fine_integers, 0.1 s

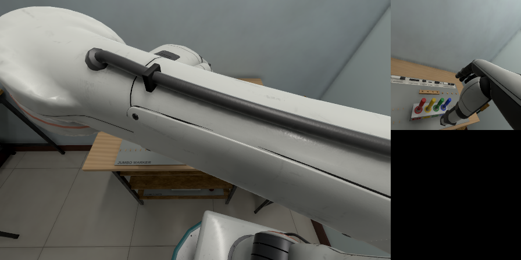R 324 309 1154, 34 4 -94, 92 -23 32, 126, tips 22 -9 177, 28 140 179, 6 136 178, -18 138 175, -40 126 154. Camera 14 177 1435, 61 16 -77, 26 -97 0
32408,30902,115363,22877,18225,4362,12619,2151,-916,17652,2777,14016,17936,598,13649,17822,-1839,13811,17453,-3988,12578,15375

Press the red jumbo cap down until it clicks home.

32380,30902,115374,22884,18214,4357,13630,2144,-1559,17549,3008,14853,17704,598,14949,17822,-1739,15011,17253,-3888,14378,14775
